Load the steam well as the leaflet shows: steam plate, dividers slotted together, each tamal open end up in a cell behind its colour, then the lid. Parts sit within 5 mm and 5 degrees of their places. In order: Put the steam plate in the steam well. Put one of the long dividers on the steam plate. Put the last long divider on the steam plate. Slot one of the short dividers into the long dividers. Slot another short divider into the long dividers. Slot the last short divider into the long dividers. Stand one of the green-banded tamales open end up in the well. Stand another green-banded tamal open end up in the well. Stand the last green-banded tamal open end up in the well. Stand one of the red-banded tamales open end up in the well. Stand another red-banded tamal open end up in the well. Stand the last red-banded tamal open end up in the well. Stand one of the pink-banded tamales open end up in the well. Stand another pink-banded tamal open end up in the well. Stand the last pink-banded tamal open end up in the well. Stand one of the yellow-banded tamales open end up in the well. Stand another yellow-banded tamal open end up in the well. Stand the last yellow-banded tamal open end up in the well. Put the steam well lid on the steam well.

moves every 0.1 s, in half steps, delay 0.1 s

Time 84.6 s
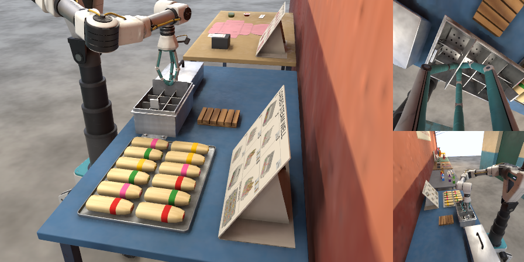C528 R467635604500600499478499402000t500494698i504504698m496504699e423563529

R499548502
R500534503t500514495m519487490
R499522504m518488491
hold
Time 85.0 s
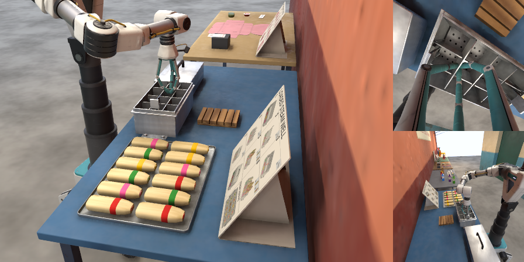C528 R467644604500600499478499402000t500494698i504504698m496504699e421567529

hold
hold
hold
Rt500507497i491494496m509494495
R499496502t500499500i500500501m500500501
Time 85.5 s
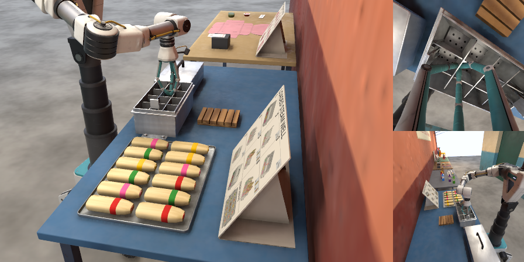C528 R467646604501600499478499402000t500494699i504504698m496503699e421568529

Ri501500500m499500500
Rt500499500i501501500m499501500
Rt500499499i502501499m499501499
R500494503t500498500i503501500m498501500
R500480503t500493500i508503500m493503500
